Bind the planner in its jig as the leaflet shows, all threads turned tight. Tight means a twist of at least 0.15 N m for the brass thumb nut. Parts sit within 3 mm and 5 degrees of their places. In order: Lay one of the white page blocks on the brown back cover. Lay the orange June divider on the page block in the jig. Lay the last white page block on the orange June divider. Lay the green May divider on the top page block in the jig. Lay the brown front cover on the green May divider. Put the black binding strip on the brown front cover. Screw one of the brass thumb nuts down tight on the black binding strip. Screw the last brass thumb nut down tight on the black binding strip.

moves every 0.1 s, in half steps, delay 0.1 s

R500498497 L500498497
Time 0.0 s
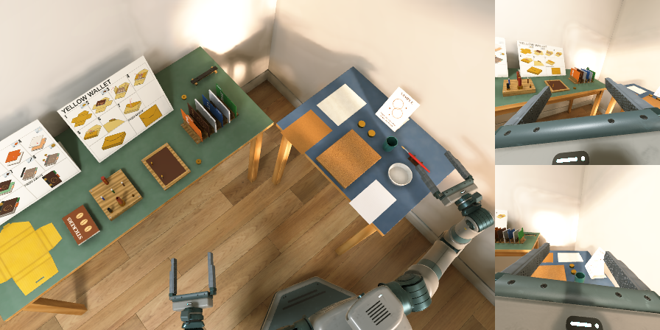C567 R687834401457507590590502543128e731913334 L462846310492507599594466510128e463922217

R500496497 L500496497
R500488497e500490500 L500488497e500490500
R502478499e500480500 L502478499e501480502
R502464499e497468500 L502464499e503466500
R502454499e497456500 L502454499e503456500
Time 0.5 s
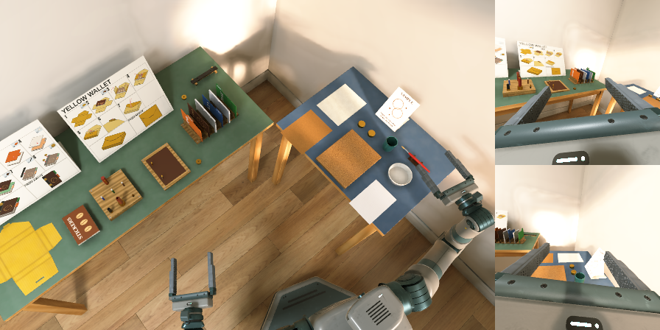C567 R687833401457507590590502543128e732911334 L462845310492507599594466510128e462920217

R500442497e501444502 L500444497e499444498
R500434497e507434502 L500434497e492436499
R500434497e507434502 L500434497e490434500
R500438497e504440502 L500438497e494440502
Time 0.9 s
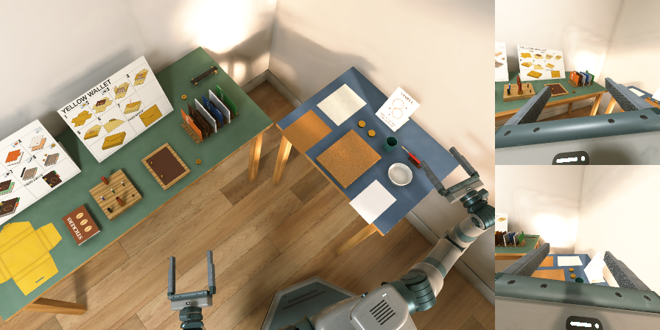C567 R688824401457507590590502543128e732902334 L462836310492507599594466510128e462911217

R500442497e501446502 L502444499e498446501
R500444497e500446500 L500444497e500446500
R502444499e500446500 L500444497e500446500
R502446499e499450498 L500446497e502448499
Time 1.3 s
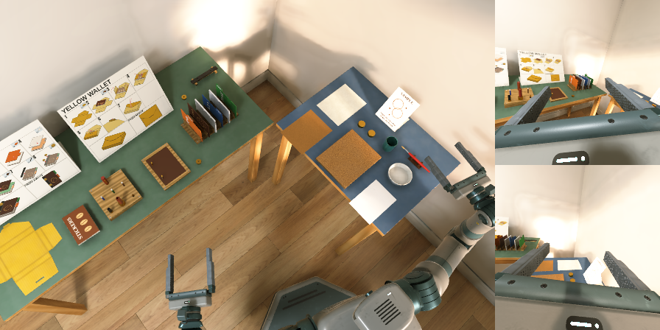C567 R687814401457507590590502543128e732892335 L462826310492507599594466510128e461901217

R502446499e498448501 L502446499e500448500
R500448497e497450500 L500448500e503450500
R500446497e497448500 L500446497e501448502
R500444497e499448498 L500446497e501448502
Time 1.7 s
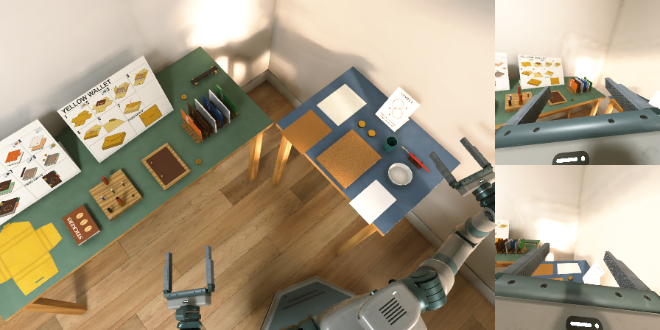C567 R688805401457507590590502543128e732883335 L462816310492507599594466510128e461892217

R500444497e500446500 L500444497e500446500
R500444497e500446500 L500444497e500446500
R500444497e500446500 L500442497e499444498
R500442497e500444500 L500442497e500444500
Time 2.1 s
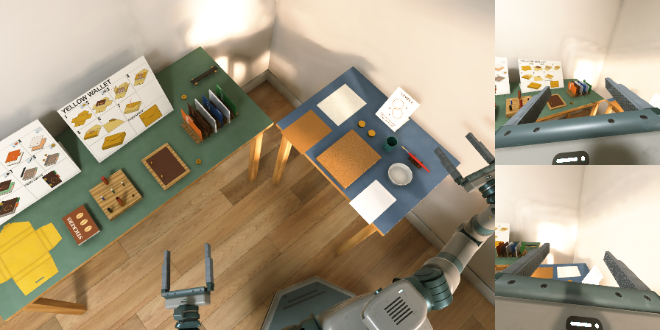C567 R688797401457507590590502543128e732874335 L462808310492507599594466510128e461883217

R500442497e500446500 L502444499e500446500
R500444497e500446500 L502446499e501448502
R502446499e500448500 L502446499e501448502
R502448499e497450500 L500446497e503450500
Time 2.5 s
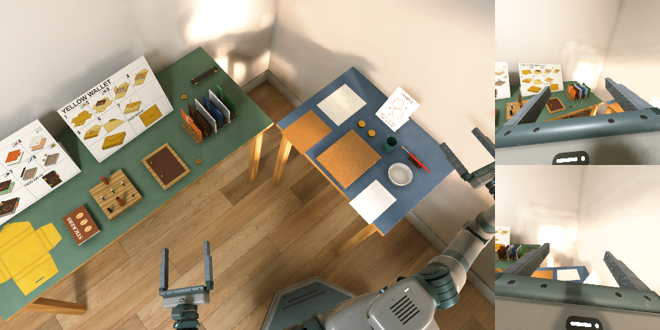C567 R687787401457507590590502543128e732864335 L462799310492507599594466510128e461873217

R502452499e493456498 L500452497e507456500
R500462497e492466496 L500462497e510466500
R500474497e493478498 L500476497e507478500
hold
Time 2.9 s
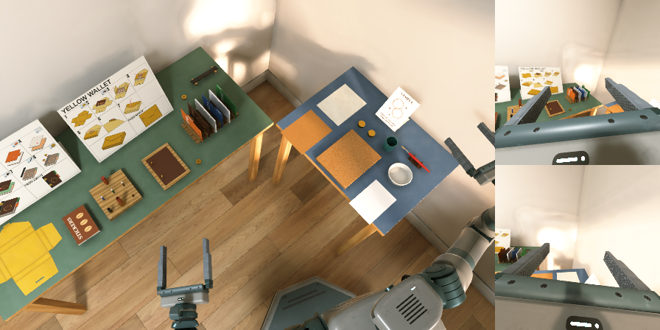C567 R688778401457507590590502543128e732856334 L462790310492507599594466510128e462865217

hold
hold
hold
hold
B503502501
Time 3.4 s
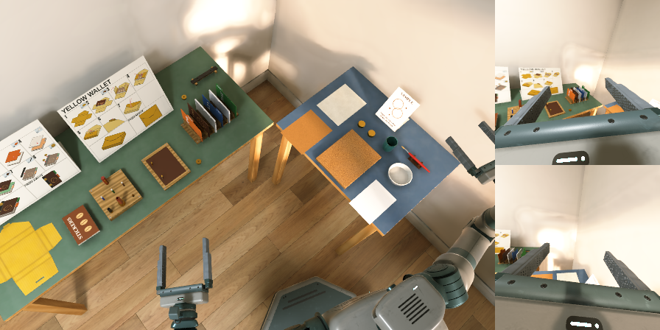C567 R687777401457507590590502543128e731855334 L462789310492507599594466510128e463864217

B509506502
B517512504
B526518506
B534524508
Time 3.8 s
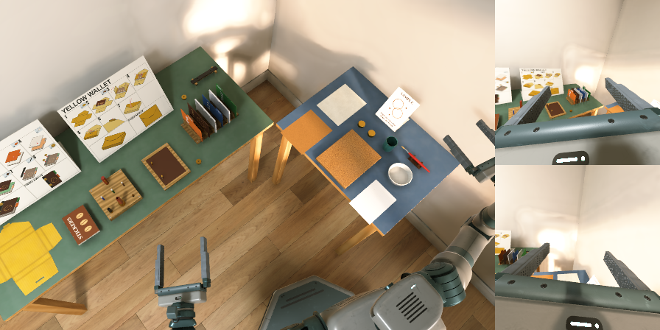C567 R684777403456507590590502544128e727855337 L459788311492507599594467510128e459864218

B540529509
B545533510
B550536511
B554539513
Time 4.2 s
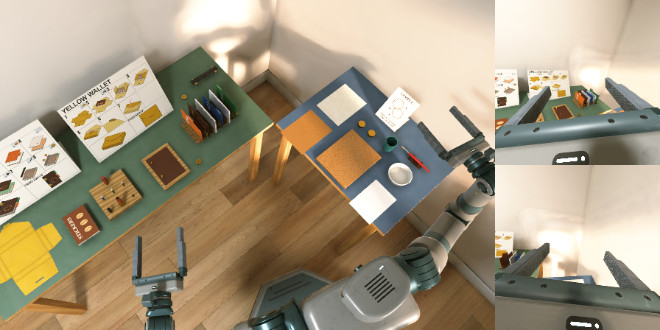C567 R663777416454507589589502546128e708855351 L440788319489507599593466513128e443864225

B556541513
B557541513
B557541513
B556540514
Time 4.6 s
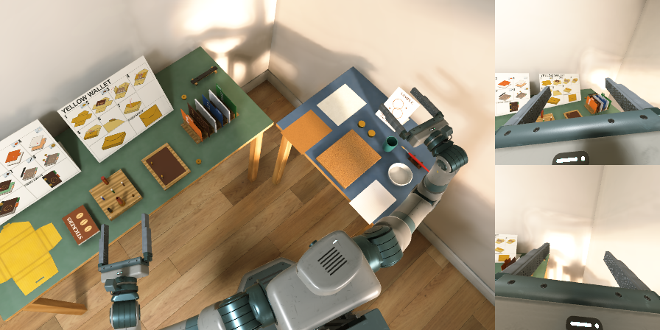C567 R632777434451507587587502549128e680855370 L413789328485507599593466516128e420864235

B553538513
B549535511
B545532510
B539528509
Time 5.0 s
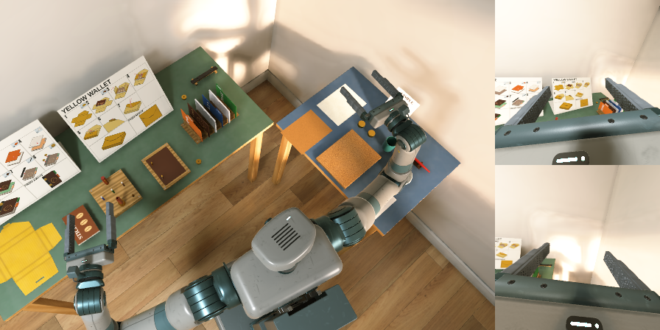C567 R601777450448507585585502552128e652855388 L386789336482507598592466520128e397864243

B531522508
B523517506
B516511504
hold
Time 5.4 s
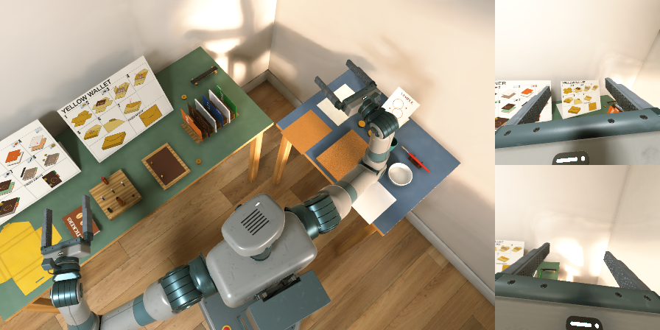C567 R581776459446507584584502554128e634855399 L370789340480507598592466522128e383864248

hold
hold
hold
hold
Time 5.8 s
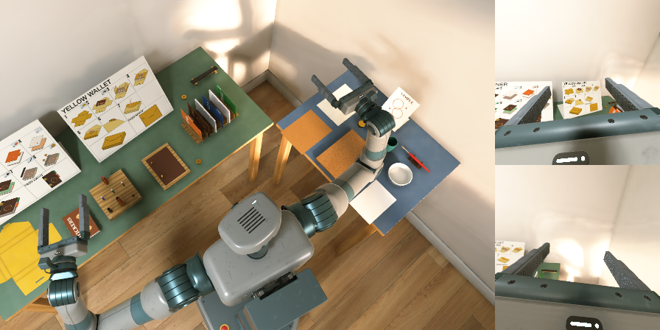C567 R580776460446507584584502554128e632855400 L369788341479507598592466522128e381864248

hold
hold
hold
hold
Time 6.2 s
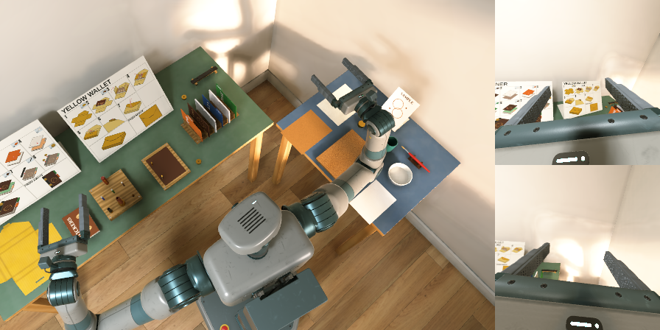C567 R580777460445507584584502555128e632855400 L368789341479507598592466522128e381864248

hold
hold
hold
Re515496486
Re532492473
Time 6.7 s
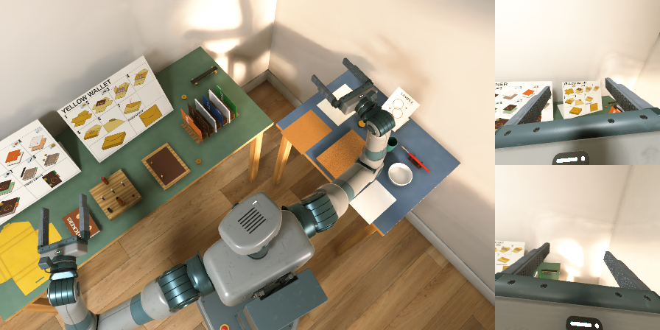C567 R580776460445507584584502555128e632855400 L368788341479507598592466522128e381864248

Re546486461
Re549484456
Re549482456
Re546480455
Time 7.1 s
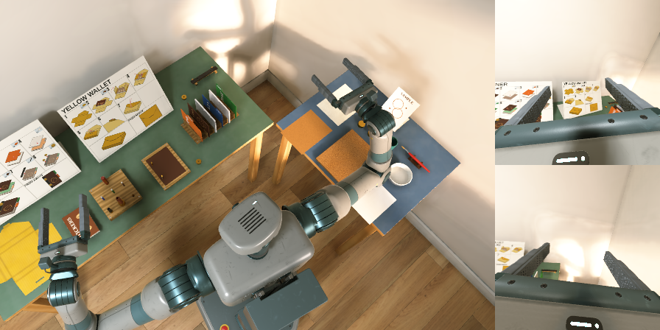C567 R580776460446507584584502554128e638853395 L369788341479507598592466522128e381864248

Re545478456
Re543476458
Re542476459
Re540474460
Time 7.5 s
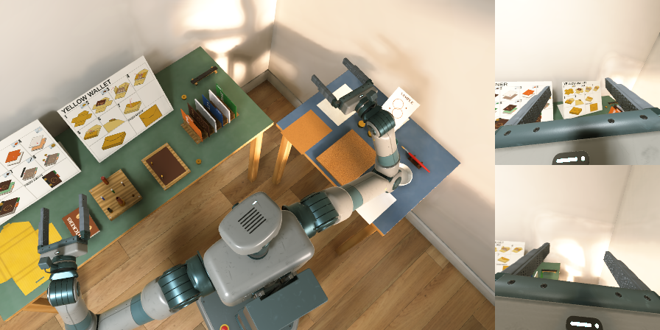C567 R580776460445507584584502555128e646849387 L369788341479507598592466522128e381864248

Re537474460
Re536472461
Re532472463
Re530472467
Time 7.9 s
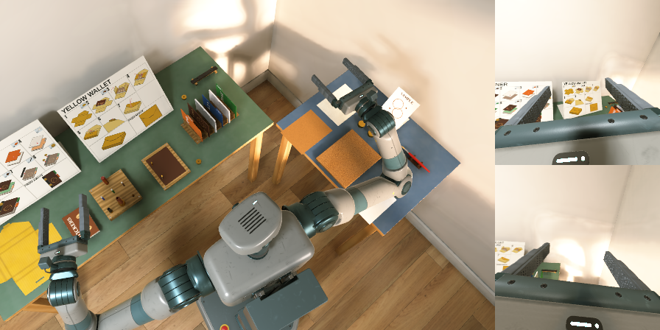C567 R580776460445507583584502555128e653845380 L369788341479507598592466522128e381864248

Re529470466
Re529470466
Re528468467
R502498496501500502460e525470466 L500500497500500500460
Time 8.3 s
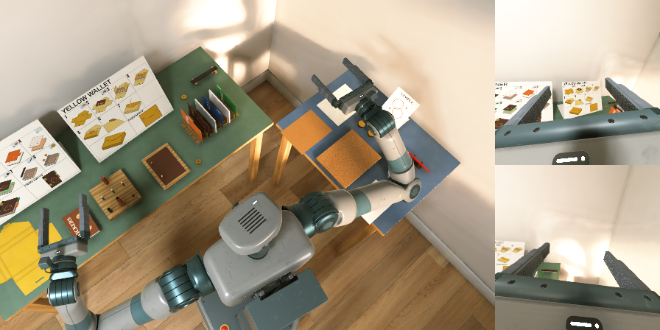C567 R580776460445507583584502555128e658839374 L369788341479507598592466522128e381864248

R502496499502500509460e514490475 L502504506498502501460
R503492500504500519460 L505512516497504500460
R502488503510498537460 L508518527496506501460
R505484504515496554460 L508520531494508499460
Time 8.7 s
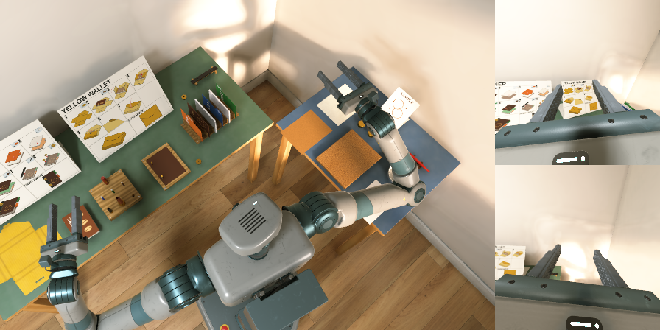C567 R580776460445502584583507555062e661837369 L369790343481508598592467521055e381864248

R508482504517496567477e448614477 L510524537494508499460
R512482503521494574500e424634485 L512530543493510500469
R514486499525492576500e395650493 L514538549490510500500
R516490498529492578500e364662505 L515542554490512500500
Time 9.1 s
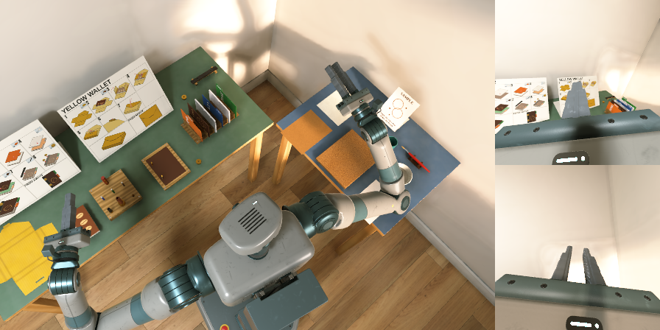C567 R581773462448473581574532559026e653854366 L371794350486512598593467518000e381864250

R516496495530492577500 L516542555488512501500
R514500495533490578500 L518544554490512503500
R510506493536488575500 L518544551490512503500
R506512491538488574500 L520546550488512501500
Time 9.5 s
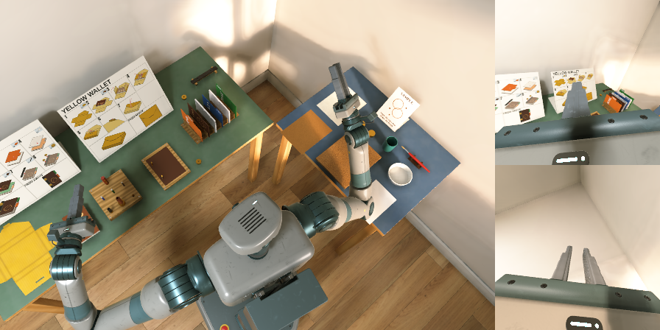C567 R584773461464438570552549570026e628881367 L373802360492519598594469513000e379863252

R497516492537486572500 L520546550488512501500
R488520494538484571500e391544514 L523548550488512501500
R468524501535480571500e393530530 L524548549488512504500
R446526508533476568500e384520545 L526550548488510504500
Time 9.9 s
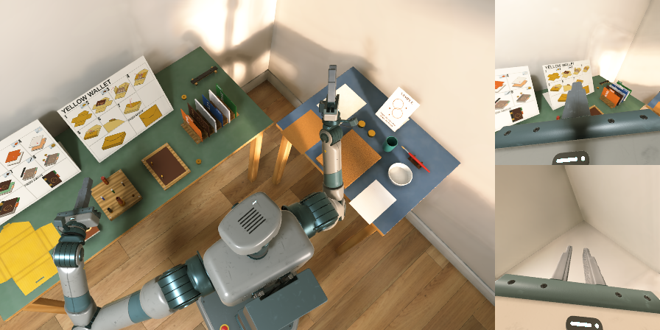C567 R583776461491415551524548584026e603894369 L377810369499525597595471508000e378862254

R418524517524470562500 L525550546488510504500
R392520523515466554500 L526552545488510504500
R369516528504462539500 L525552544488510504500
R353512527495460524500 L528554541486512505500
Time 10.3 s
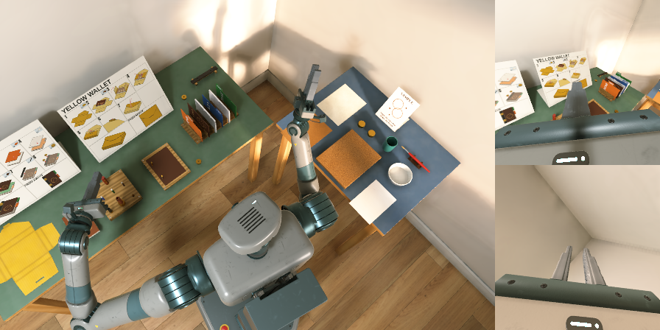C567 R571780464514409540496540592026e582897376 L380818376504531595596473505000e377862258

R344514524485462506500e394502502 L527554540488512507500
R339516518480464493500e405506486 L529554538488510507500
R334522512478468477500e420508473 L530556537488510507500
R331528504476472465500e434508465 L529558536488510507500
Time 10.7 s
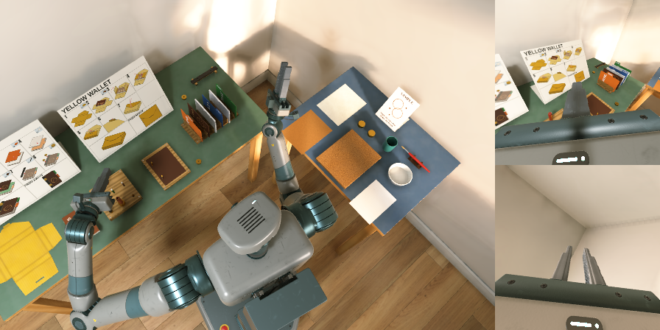C567 R545782468513413548472544586026e562898378 L384828384509539592597477501000e376862262

R333538497476476455500e439508455 L529560536488510507500
R337548489478478447500e435508449 L530560533488510507500
R341564484479482438500 L530560530486510508500
R346580480480486430500 L529560528486510508500
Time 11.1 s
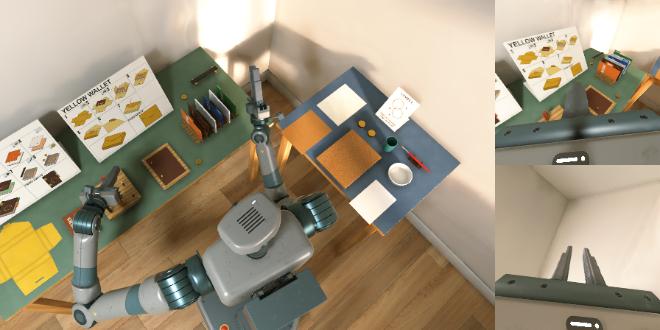C567 R515788469486421560471561574026e549899371 L389839390512546588598480497000e376863267

R359596478484490422500 L529562528486510508500
R375606476486492418500 L529564526486510508500
R392618476489494416500e514506482 L528564524486510508500
R405626476491494414500 L528566521486512511500
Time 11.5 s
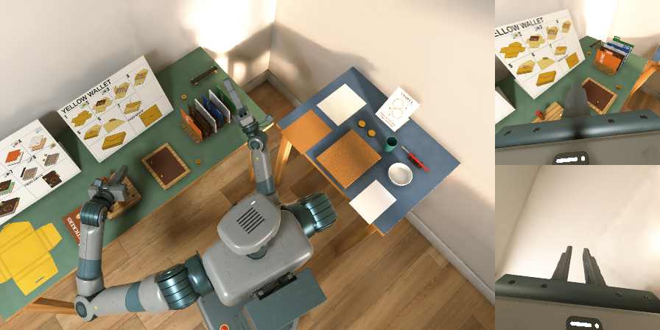C567 R487804465449444565500576565026e541900362 L394851395515554583599485492000e376865272

R425632476494496415500 L527566520486512511500
R446634478497498415500 L526568518486510511500
R464636482498498414500e552504523 L526568515486510511500
R477636482498498414500e555502534 L525568514486510511500
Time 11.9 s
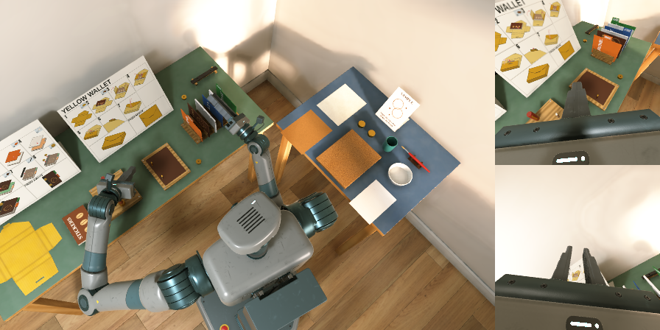C567 R475824462430473566531571563026e545901361 L398861399517561577599489487000e378867276

R491634484499498416500 L523566510486510511500
R504632485498498417500 L522566509487510510500
R516614488498498427500 L518558504489510508500
R524592489499498438500 L515548504490508507500
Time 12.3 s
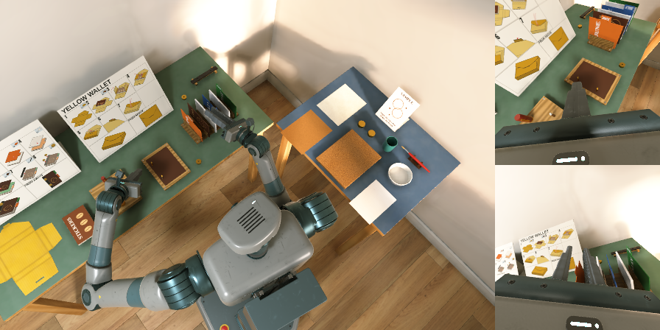C567 R472850459426515565564544563026e554902366 L402875401517569570598495481000e379869280

R527572492499496451500e486496505 L514538502492506506500
R521546494498496467500e425500466 L510530503492504506500
R511524494e413500457 L507518500
Re443498470
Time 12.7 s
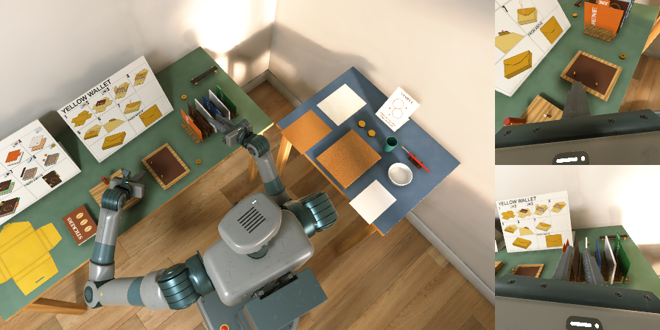C567 R475861458432535564573526563026e554901367 L404882402517573566597497477000e380870282

hold
L504498499
hold
hold
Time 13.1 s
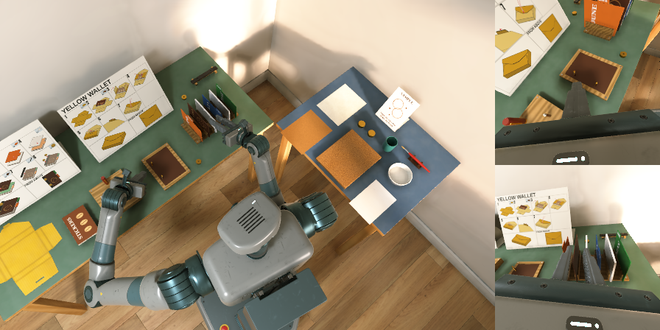C567 R475862457432536564573525564026e547901363 L404882402517574566597497477000e380870282

hold
hold
R504496499 L504496499
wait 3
R502498499
R496492498503498500500
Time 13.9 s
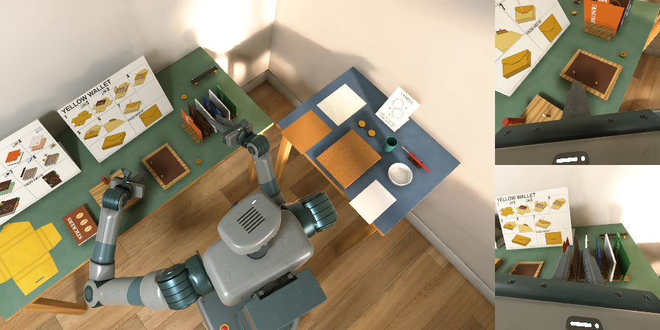C567 R476862457432536564573525563026e547901364 L404882402517574566597497477000e380870282

R486480495507496502500
R470462490514490505500
R451444481518482507500e500494527
R434422472524476509500e504490539
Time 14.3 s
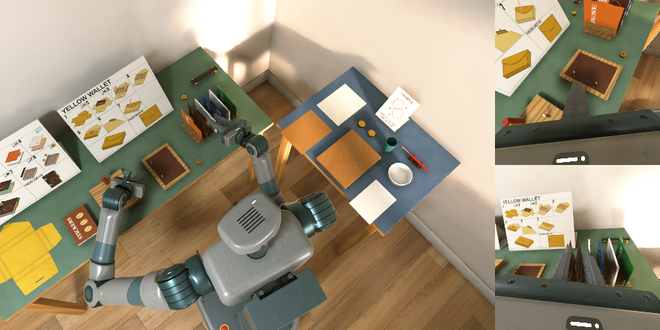C567 R473859457430534563571524566026e546900364 L404882402517574566597497477000e380870282

R419404458530470513500e506488548
R407388442538464517500e507484552
R398376424542458519500e508480561
R395368403544454522500e509476568
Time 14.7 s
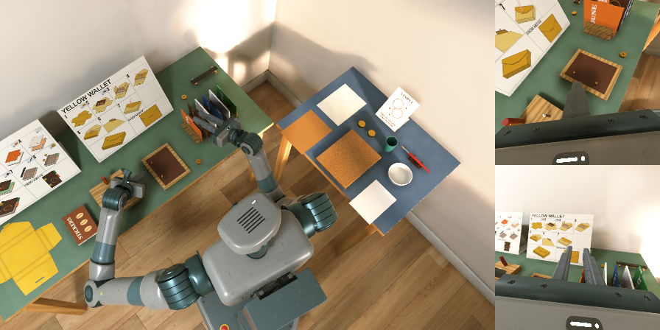C567 R458842449417516554556514582026e547898371 L404882402517574566597497477000e380870282

R397364382546450525500e512470576
R403364360546446528500e513466580
R414370342547442530500e517458587
R431380327544442532500e520452590
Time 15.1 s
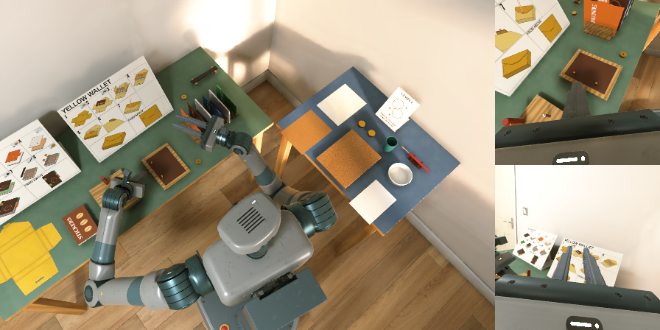C567 R439820429405493529529496596026e547894383 L404882402517574566597497477000e380870282

R448394319540442533500e523446595
R465412319531442532500e527440597
R484430328524444529500e529432598
R498446344518446527500e534424599
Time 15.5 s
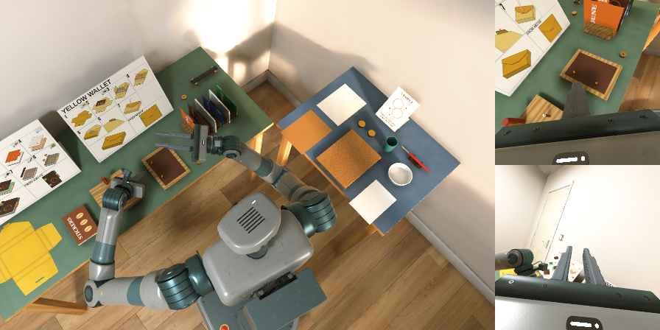C567 R430802399404473493499477597026e550886398 L404882402517574566597497477000e380870282

R511462367511452524500e536418598
R517476395501460522500e540412597
R521490422495468516500
R521502444490476513500
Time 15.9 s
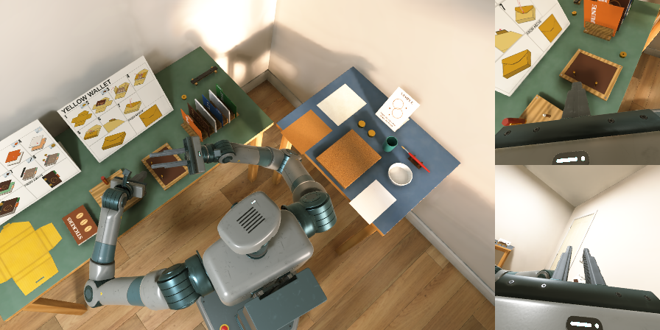C567 R430796378414461467478470593026e555874412 L404882402517574566597497477000e380870282

R522510463488484507500e540404580
R523518478487492502500e537406570
R523526490484498499500e534412559
R521532504484502495500e535412554
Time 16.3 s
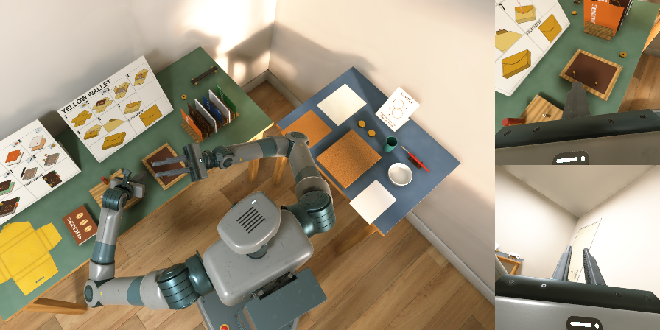C567 R433799372419455463471475593026e562860425 L404882402517574566597497477000e380870282

R518540524482508493500e534418545
R517546542483514490500e536424538
R517552560484520489500e537428532
R518556571486526485500e539432528
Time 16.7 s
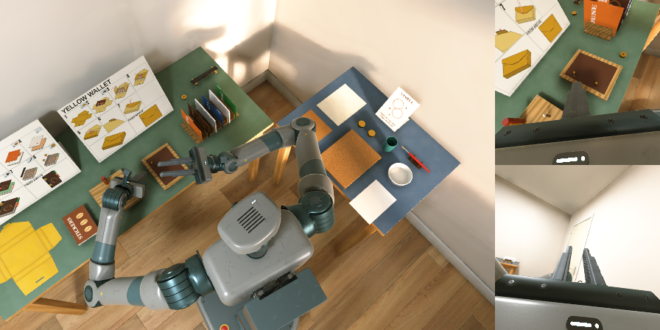C567 R436805376416454470474485595026e568846433 L404882402517574566597497477000e380870282

R521558579488528484500e538436524
R525560584491530484500e537440520
R526558585492530486500e535446516
R529554583492530486500e532450513
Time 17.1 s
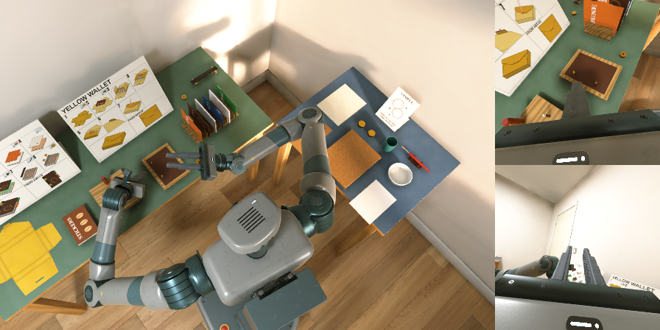C567 R440817391409461490491495599026e574834438 L404882402517574566597497477000e380870282

R530550577495530486500e528456511
R531544572495528486500e526462508
R529538563497524490500e522468506
R525530554498520491500e518476504
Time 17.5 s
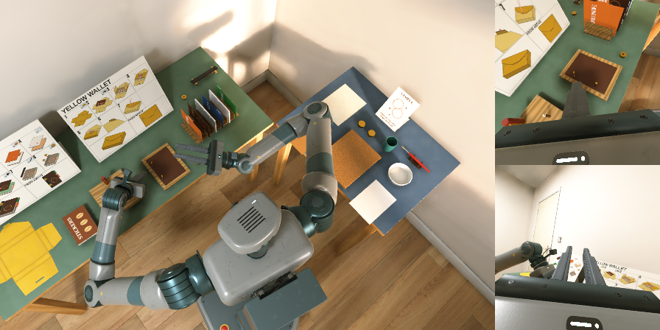C567 R445825404405468507507498600026e580827439 L404882402517574566597497477000e380870282

R521524542500516493500e512480503
R516516528500512493500e510484503
R511508514e504488502
hold
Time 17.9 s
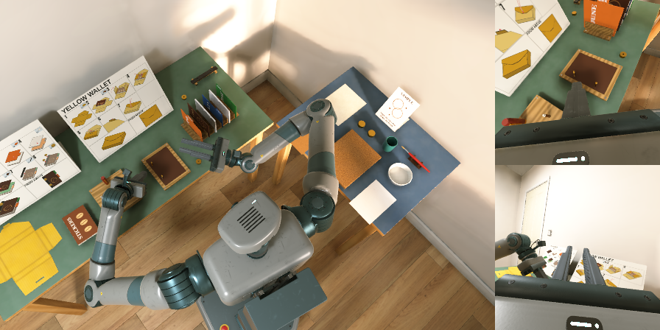C567 R448829411405472515516498599026e582823440 L404882402517574565597497477000e380870282

R503500500
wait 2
R510510510496506495500 L502500499
R519526526490512487500 L503504498498502501500
R534550549485520476500 L504508499
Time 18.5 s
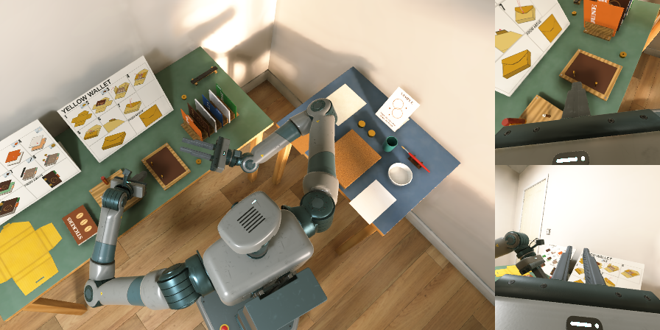C567 R448830412405473516517498599026e583822440 L404882402517574566597497477000e380870282

R545568566480528467500 L504508499500502503500
R558586584477534460500e536460501 L504508499500502503500
R565594594473538453500 L504508499
R571602599470542450500 L503508498497502502500
